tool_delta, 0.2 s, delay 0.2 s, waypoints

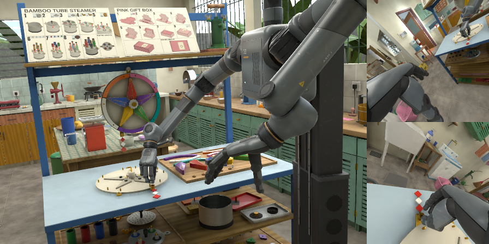R -174 505 1429, 0 100 0, -25 0 -97, 12, tips 17 32 123, 25 61 124, 6 61 124, -13 40 66. L 108 298 784, -19 98 8, 91 20 -36, 96, tips 17 13 122, 29 -106 123, 6 -107 125, -18 -107 121. Base. Camera 1381, -1 18 98, 100 7 0

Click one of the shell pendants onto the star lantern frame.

R501500506500500500488t500506500i500491500m500491500r500500500 L500500501499500500500 B500500500
